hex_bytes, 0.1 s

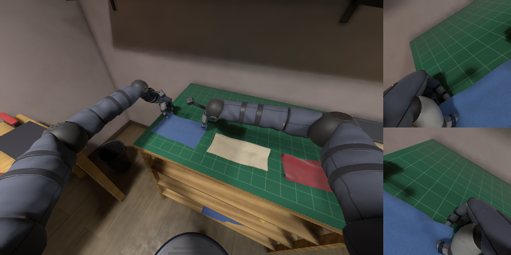R 63 482 501, -22 97 6, 33 2 94, 13, tips 15 27 124, 15 67 125, 6 43 73, -10 41 62, -22 40 56. L -123 482 585, 17 98 -12, -50 -2 -87, 14, tips 15 -26 124, 15 -67 125, 7 -44 70, -10 -40 65, -22 -40 57. Base. Head 0 45. Camera 1304, 0 71 71, 100 0 0

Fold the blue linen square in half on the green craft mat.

8028017FB800800800DC88008008008008008008008008008008008008067FF8138018007F5800800800D81800800800800800800800800800800800800800800800800800800800800
